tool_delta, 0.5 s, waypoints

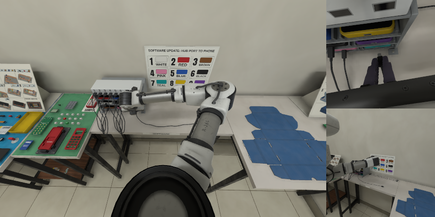R -166 556 478, -5 87 50, 99 -1 11, 11. Base. Head 0 49. Camera 619, 0 75 66, 100 0 0

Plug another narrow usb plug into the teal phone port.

R498493529492500512489 E499500
